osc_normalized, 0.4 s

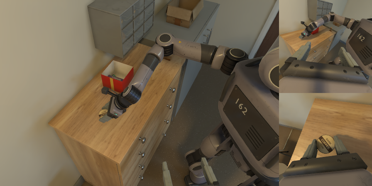R 605 -315 68, 61 -25 -76, -36 -93 2, 55. L 427 99 323, -19 -94 -28, -98 19 4, 94. Camera 603 270 864, -18 -63 -75, -96 28 0

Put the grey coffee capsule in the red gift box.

[-0.310, -0.468, 0.253, -0.085, -0.062, -0.279, 0.04, 0.000, -0.001, 0.000, 0.000, 0.000, 0.000, -1.00]
